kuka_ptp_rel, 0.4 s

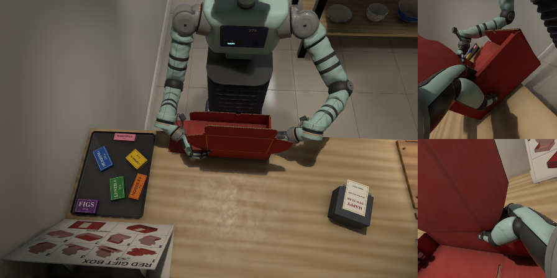R joints 30 15 6 99 87 -81 62, 553 -116 929, -5 94 -33, 99 1 -13, 0, tips 13 34 104, 18 42 105, 4 43 105. L joints 45 45 -27 96 122 -88 -26, 485 130 891, 0 -22 -98, 0 98 -22, 4, tips 14 -30 103, 20 -47 104, 4 -48 103. Torso joints 221. Base. Camera 980 -50 1924, -43 -6 -90, -8 100 -3

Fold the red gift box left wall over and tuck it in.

R: PTP_REL {A1 0.15, A2 -0.06, A3 -0.05, A4 -0.26, A5 -0.10, A6 0.08, A7 -0.09}
L: PTP_REL {A1 -0.38, A2 -0.78, A3 -1.31, A4 -0.82, A5 -2.61, A6 0.23, A7 -0.59}
L: GRIP(3.6)
L: SET_thumb({thumb_x -2.4, thumb_y 17.3, thumb_z 7.0})
L: SET_index({index_x 0.9, index_y -10.4, index_z 4.5})
L: SET_middle({middle_x -0.3, middle_y -5.6, middle_z 2.2})
